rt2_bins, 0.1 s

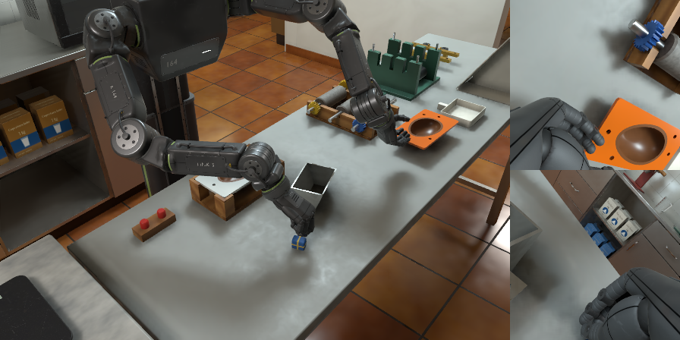R 653 -88 29, 0 0 -100, 91 40 0, 0, tips 13 36 104, 20 44 105, 5 42 105, -9 35 51, -18 34 46. L 616 342 112, 18 97 -14, 13 12 98, 23, tips 13 -21 105, 18 -57 106, 3 -57 105, -10 -58 102, -23 -59 92. Base. Camera 1179 -634 761, -63 50 -59, 65 76 -4

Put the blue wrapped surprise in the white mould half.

0 129 125 129 128 128 128 255 128 128 128 128 128 128 128 128 128 128 128 128 128 128 128 128 128 128 128 128 128 183 128 128 128 128 128 128 128 128 128 128 128 128 128 128 128 128 128 128
